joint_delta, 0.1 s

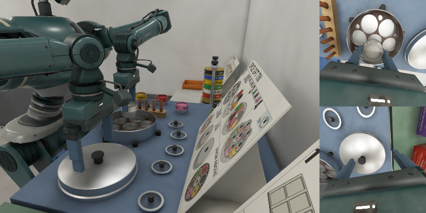R joints 103 73 -99 127 -84 91 -126, 348 -288 111, -1 0 -100, 0 -100 0, 110. L joints 107 17 -102 121 101 -76 101, 303 11 101, 0 0 -100, -1 -100 0, 56. Torso joints 377. Base. Camera 587 -635 365, -24 90 -36, 97 26 0

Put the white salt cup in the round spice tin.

R500501500500500500500500 L494495496499492505504490 B500500500
